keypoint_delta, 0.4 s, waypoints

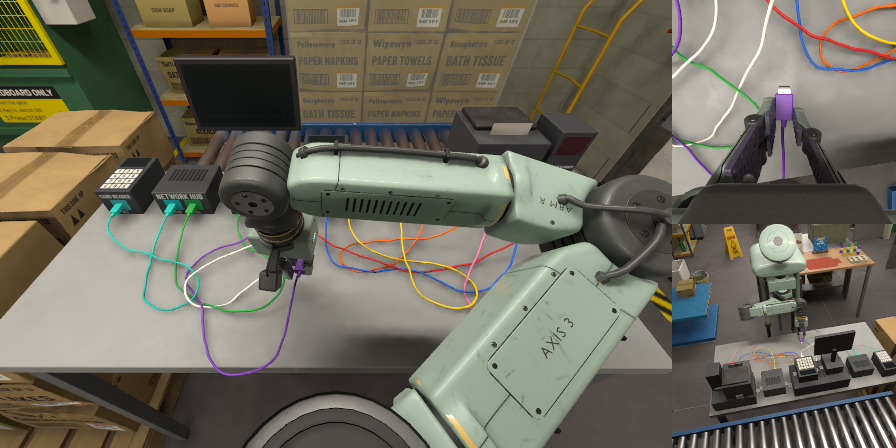R -66 413 308, 5 97 25, 99 -1 -17, 20. Base. Head 0 45. Camera 497, 0 71 71, 100 0 0

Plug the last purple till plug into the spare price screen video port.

R408429599508500495469501507 B500500500
